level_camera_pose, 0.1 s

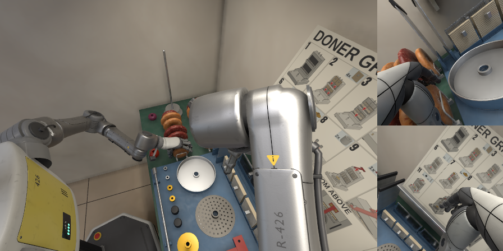R 126 389 233, 0 100 0, 88 0 47, 104, tips 9 -10 133, 25 112 135, 7 113 135, -11 113 131. L -80 842 532, 25 97 7, -93 26 -27, 103, tips 9 9 133, 25 -111 135, 6 -111 135, -11 -112 132. Base. Camera 899, -3 75 66, 100 4 0
R532597308500600500588500547104t500500500i500500500m500500500r500500500 L480711383525597507407526473103t500500500i500500500m500500500r500500500 B500500500

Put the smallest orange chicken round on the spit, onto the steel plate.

R531597308500600500588500547104 L480711383525597507407526473101t500498500i500503500m500502500r500501500
